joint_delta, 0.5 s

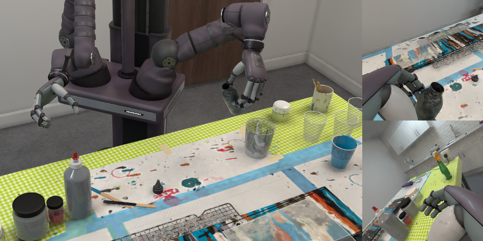R joints -77 34 -48 128 27 -35 67, 599 49 151, 58 74 -34, 79 -62 0, 74, tips 15 -3 139, 21 87 140, 4 86 141, -12 87 136, -27 89 121. L joints -59 -48 -47 111 -65 76 59, 411 520 219, 12 -38 -92, -72 -67 18, 40, tips 15 -12 139, 21 -66 140, 4 -67 141, -12 -63 136, -27 -62 120. Torso joints 425. Camera 1687 717 977, -80 -22 -55, -30 95 5

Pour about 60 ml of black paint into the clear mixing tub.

R500500500500500500500501t500499500m500500500r500501500l500500500 L519512428399455603292485t502471494i499516495m500510497r500503499l500500500
